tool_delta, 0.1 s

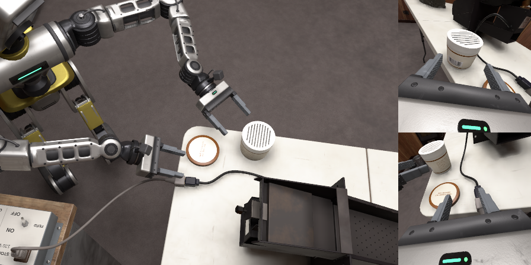R -30 981 414, 90 43 -5, -6 0 -100, 59. L 138 970 554, 67 27 -70, -72 -2 -70, 93. Camera 1041, 2 88 47, 100 -3 0

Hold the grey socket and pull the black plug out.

R487523485498496500494 L504527496521486492497
